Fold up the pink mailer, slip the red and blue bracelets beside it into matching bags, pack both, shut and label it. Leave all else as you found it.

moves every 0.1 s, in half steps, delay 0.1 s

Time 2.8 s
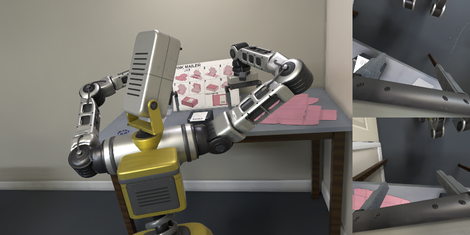C520 R554597511500600500400500495110e577555444 L470601540500600500400500495110e404559512

hold
R500498500 L500498500
R500490500e500490500 L500490500e500490500
R500480500e500480500 L500480500e500480500
R500472500e500470500 L500470500e500470500
R500464500e500464500 L500464500e500464500
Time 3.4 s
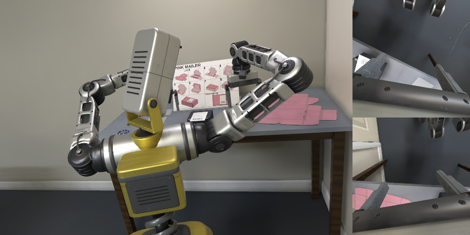C520 R554594511500600500400500495110e577553444 L470599540500600500400500495110e404557512

R500454500e500458500 L500456500e500458500
R500446500e497454501 L500448500e501454498
R500452500e498456499 L500452500e501456498
R500460500e500458500 L500458500e500458500
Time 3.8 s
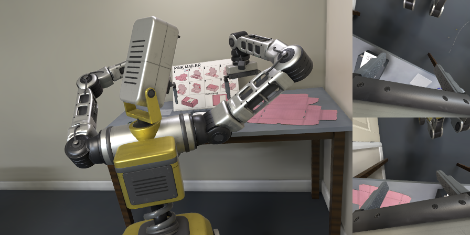C520 R554585511500600500400500495110e577545444 L470590540500600500400500495110e405548512

R500458500e500458500 L500458500e500458500
R500458500e500458500 L500458500e500458500
R500458500e500458500 L500458500e500458500
R500458500e500458500 L500458500e500458500
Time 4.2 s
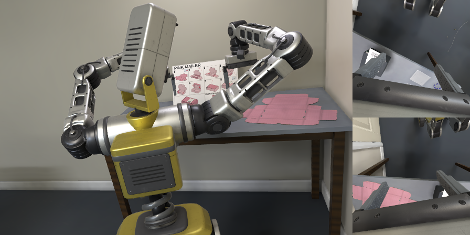C520 R554576511500600500400500495110e576536444 L470580540500600500400500495110e405539512

R500460500e500458500 L500460500e500458500
R500458500e500458500 L500458500e500458500
R500458500e500458500 L500458500e500458500
R500458500e500458500 L500458500e500458500
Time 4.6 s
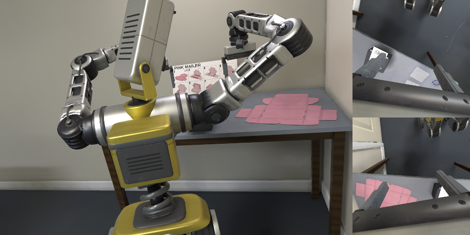C520 R554567511500600500400500495110e576527444 L470571540500600500400500495110e405530512

R500460500e500458500 L500460500e500460500
R500458500e500458500 L500458500e500460500
R500460500e502460501 L500460500e500460500
R500460500e502460501 L500460500e500458500
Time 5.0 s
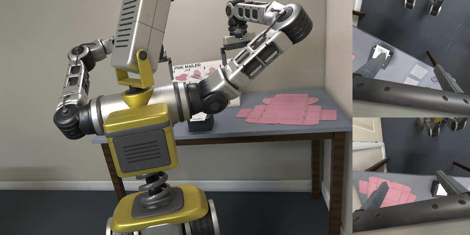C520 R554558511500600500400500495110e576518444 L470562540500600500400500495110e405522512

R500460500e500458500 L500460500e500458500
R500458500e500458500 L500456500e500458500
R500460500e500458500 L500460500e500458500
R500458500e500458500 L500458500e500458500
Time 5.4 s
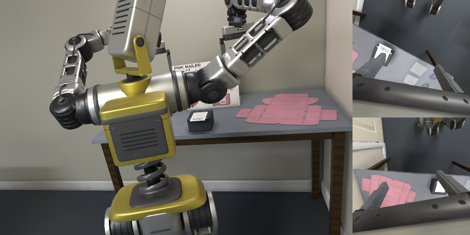C520 R554549511500600500400500495110e576509444 L470554540500600500400500495110e405513512

R500458500e500458500 L500458500e500458500
R500458500e500458500 L500458500e500458500
R500462500e502460501 L500462500e499460502
R500468500e503462499 L500468500e498462503
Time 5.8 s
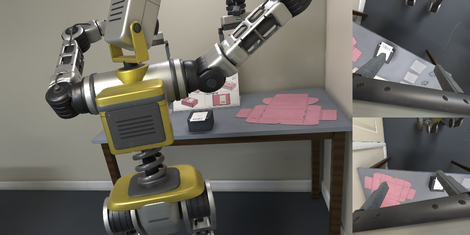C520 R554540511500600500400500495110e576500444 L470545540500600500400500495110e405504512

R500476500e503470499 L500478500e498470503
R500486500e502482501 L500488500e499482502
hold
hold
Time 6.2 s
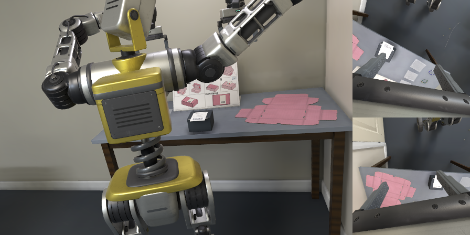C520 R554535511500600500400500495110e577494444 L470540540500600500400500495110e404497512

L500498500
hold
L500498500
hold
R502504501
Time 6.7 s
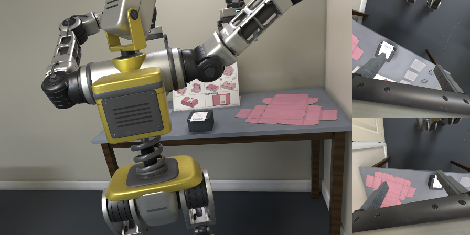C520 R554535511500600500400500495110e577494444 L470540540500600500400500495110e404497512

R505510503502498501500
R510518506501494503500e517526506
R514528511501490506500e526538511
R515538514503488507500e531548514
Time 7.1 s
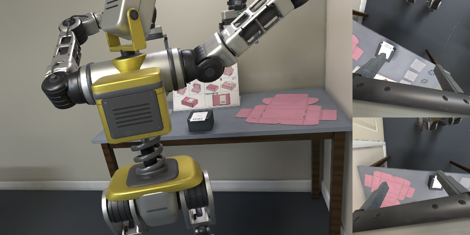C520 R555538512499600501400499492110e579496444 L470540540500600500400500495110e404497512

R513546517503486507500e534558517
R510554522503482507500e535568524
R504562528506480506500e532574529
R496568533506476506500e530582535
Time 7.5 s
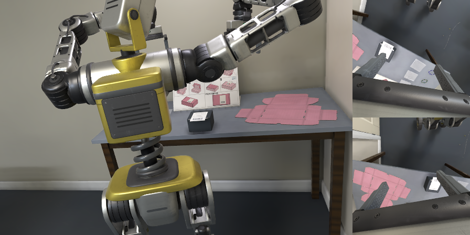C520 R558548516493600502402494480110e586508448 L470540540500600500400500495110e404497512

R485570535506474506500e526590542
R475572541507470507500e517592553
R463570545510468506500e511590558
R450564547511466505500
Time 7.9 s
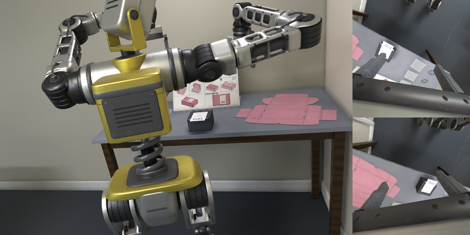C520 R554563524487599506409491460110e591527457 L470539540500600500400500495110e404497512

R440558548512466503500
R432552545512466503500e483582565
R426542544515468502500e478566562
R426532539515468502500
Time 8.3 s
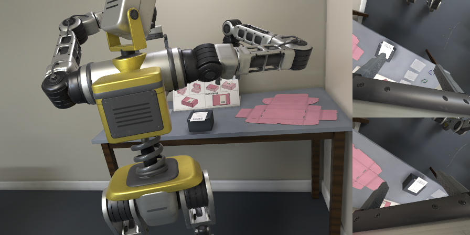C520 R541575534483598511422493438110e589546471 L470539540500600500400500495110e404497512

R427524535513470501500
R433518529513474501500
R440514524513478501500
R452508517512482500500
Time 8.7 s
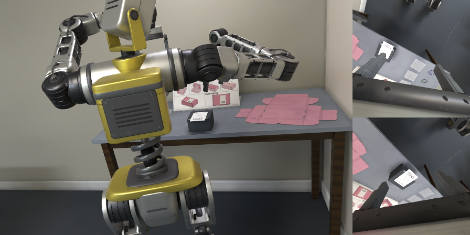C520 R526580541479596516436500423110e583556483 L470539540500600500400500495110e404497512

R462504512507488500500
R477502507504492500500
R491500504
R497500501
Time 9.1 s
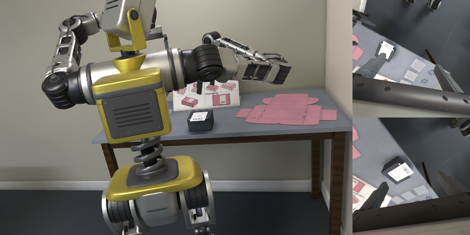C520 R519581543478596520443504418110e579560489 L470539540500600500400500495110e404497512

hold
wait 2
B501500497
B502500490
B504500481
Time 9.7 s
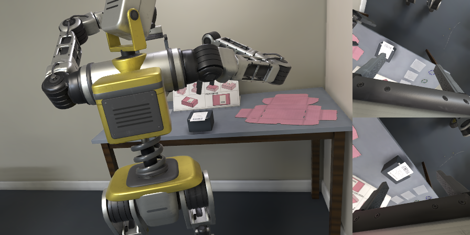C520 R519581543478595520443504418110e579560489 L470539540500600500400500495110e404497512

B507500472
R503500499 B509500463
L502500501 B511499454
B512499447
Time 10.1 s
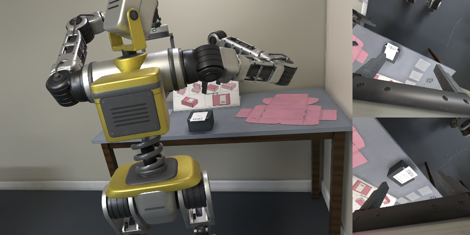C520 R527581541479596521437503423110e583560482 L478539541500600500400500503110e410497519

B514499440
B515499434
R500500500 B516499428
L503500499 B517499424
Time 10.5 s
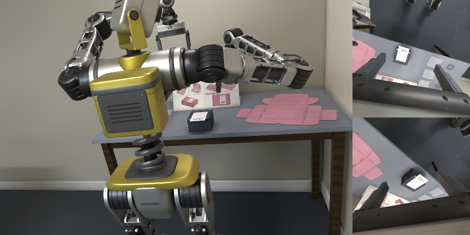C520 R544581534483595525424504435110e589560466 L495539543500600500402500520110e425497533

R501500498 B518499421
B519499418
B519499417
B519498416
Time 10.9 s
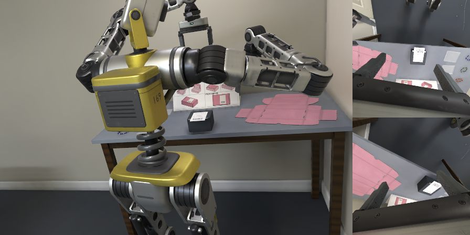C520 R562581522488595527413503451110e592560443 L516539541500600500408500540110e449497546

B519498417
B519498419
B518499422
B517499426
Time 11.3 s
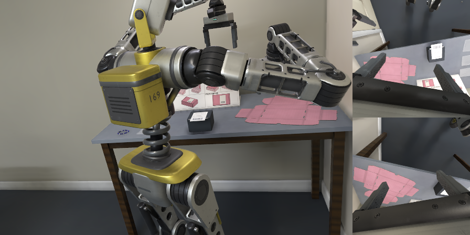C520 R582581501496595530403503477110e590560420 L543539531500600500423500563110e476497554

B516499430
B515499436
B513499442
L499500502 B511500450
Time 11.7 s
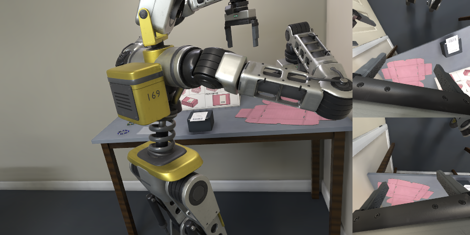C520 R591581483502595530400503496110e583560400 L559539521500600500436500577110e500497556

B510500457
R499500502 B508500466
B506500475
B504500484
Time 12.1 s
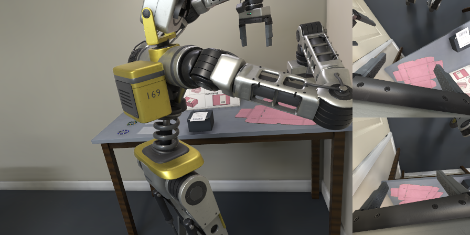C520 R597581468507595529401503511110e577560389 L570539510500600500448500586110e515497554

R499498502 L496500502
B504500505
B511500520
B521500535
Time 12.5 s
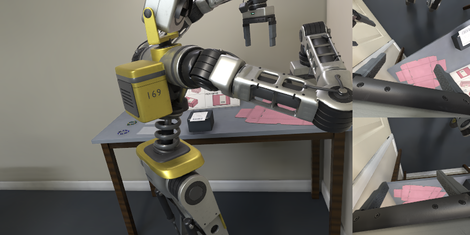C520 R598581466507595529401503513110e577560388 L572539509500600500450500587110e518497555

R504504505 B530501548
B536502559
R500500504 L500500504 B541503567
B544503572
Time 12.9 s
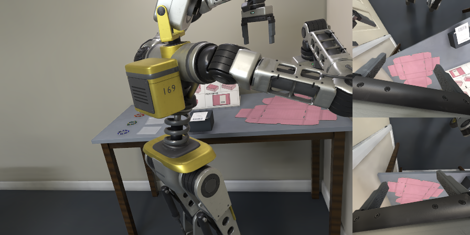C520 R607581489503595530400503500110e596561408 L576539527500600500439500579110e516497565

B545503574
B544503573
B541503568
B536502560
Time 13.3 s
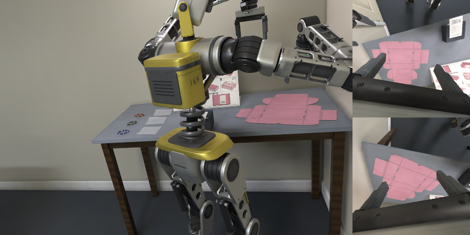C520 R615581527497596529402503479110e622561446 L577539558500600500424500565110e510497582

B530501550
B522501537
B513501522
R500498496 L500498496
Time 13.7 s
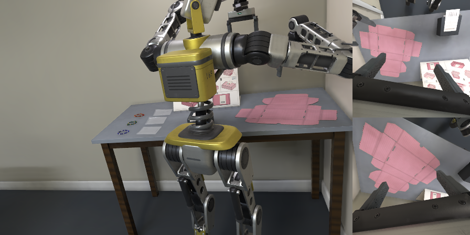C520 R616581555492596528407503464110e635561476 L573540579500600500415500552110e503497593

hold
hold
hold
L501502503
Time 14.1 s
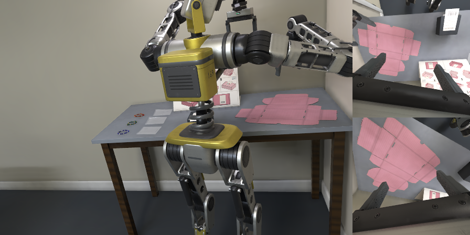C520 R615581556492595529407503463110e636560478 L572539580500600500414500551110e503497594

hold
hold
hold
R513532525502496501460 L512544503501522498460
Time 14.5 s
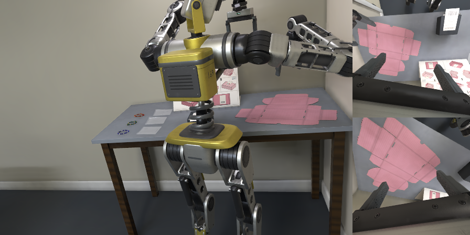C520 R615581557492595529407503463110e636560478 L572539581500600500414500551110e503497594

R524564548502490504460 L523588505501542494460
R530580558502488504460 L530612509501552494460
R531578557503488502460 L528608508501552494489e512556522
R531576557503488502460 L527606505501552494500e516556517
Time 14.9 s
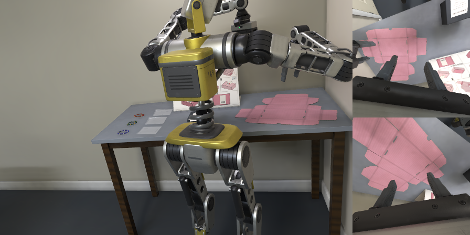C520 R620594566488595529410502457055e634565481 L577557582503600500433502574061e505506598

R531576557503488502500 L527606505501552494500e515558514
R530578558503490502500 L529608506501552494500e514560511
R530578558503490502500 L527608505502552492500
R532576559503488502500 L527606505502552492500
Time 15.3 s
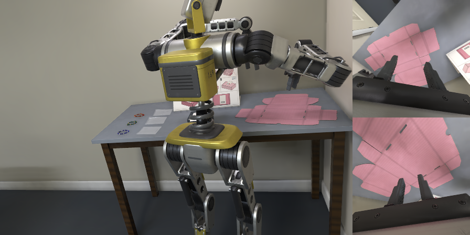C520 R627610578483594530414501450030e631572490 L583580583508600499465504594061e508518601

R532576559503488502500 L527606505501550494500
R533576558503490502500 L527606505501550494500
R529570553503490502500 L527606505502552492500e520562491
R517544534 L527606505502552492500
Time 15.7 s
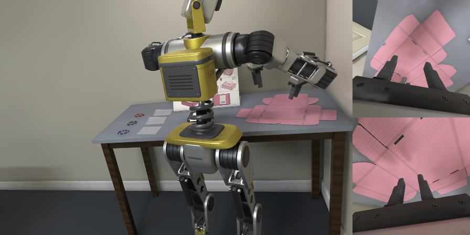C520 R633627590478593530418499443030e626576502 L589603584512599496502503600061e512533601

L527604505501552494500
R503500502501500498500 L526606504501552494500
L524600503502548492500
L515562502501532494500
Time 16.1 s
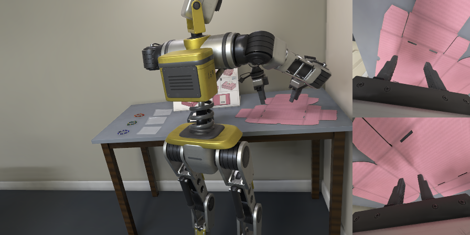C520 R635630593478593530419500441030e623577508 L594626585514599492540502592061e517548596

L506520501
hold
hold
R502520501 L502520501
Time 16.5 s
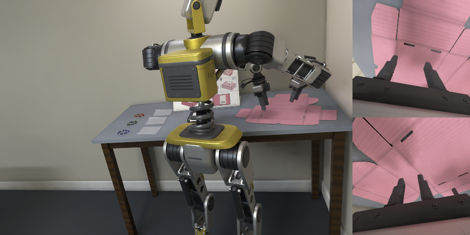C520 R635630593478593530419500441030e623577508 L596631585515598491548500588061e519554593

R504540505 L504540505
R504550505 L505550503e515524476
R504546505 L505546503
R502538501 L502536501
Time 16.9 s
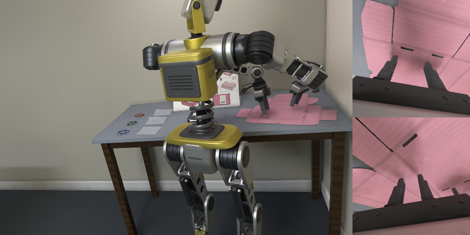C520 R635638594478593530419500441030e621578510 L597639586515598491548500588061e520558590

R499528497500498500500 L498528496502498501500
R489518479500496500500 L490516475502494501500
R476518459500492500500 L478518449499492502500
R464518445497490501500 L467518432497492501500
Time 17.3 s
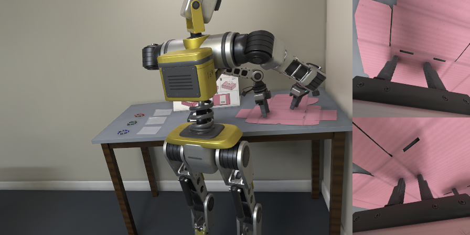C520 R634641592478592531420501439029e620579510 L596641584516598493546499589059e521560588

R457518440496488500500 L461518429500490500500
R453518443494488501500 L458518432500490500500e484490518
R449518445496490502500 L455518432499490502500
R444518446496490502500 L449518434499490502500
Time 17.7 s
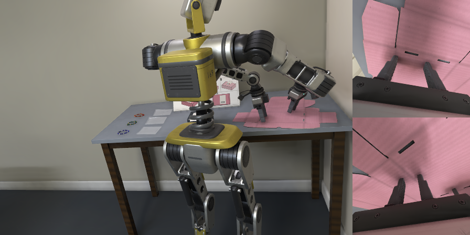C520 R627641582476592529425501434029e623582498 L589641571517598493539500592060e517558593

R442518445497488501500 L445518433499490502500
R442518445496488500500 L448518435501490503500
R448518447494490501500 L453518438501492503500
R465518462 L470518458
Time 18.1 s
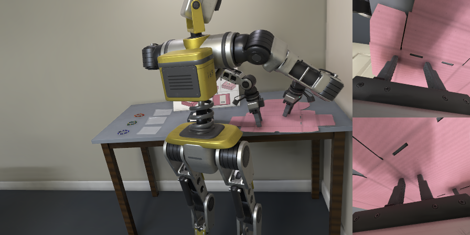C520 R618641574475592528429502429029e623583487 L581641560517598494533500594060e515556596

R484518481496496502500 L485510479502498501500e505500496
L492476486504500500500e505476503
R494518491 L494438480511502497500e511450505
L497432458528504489500
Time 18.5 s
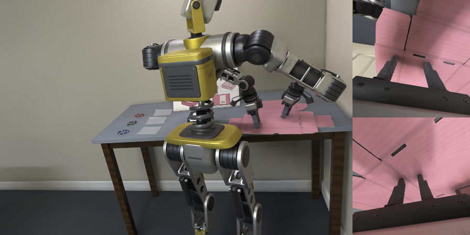C520 R614641570473592527431501427030e624583484 L577640554517598495531499595061e516554596

L496456434547504482500e561476446
L496472422556506478500e567522422
L497476425554504477500e558548414
L499482452533502485500e532542440
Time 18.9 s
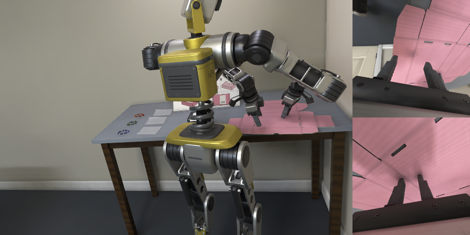C520 R614641570473592527431501427030e624583484 L576628540530591527532463587061e526550587

Le510518476
L501500503503500499500
hold
hold
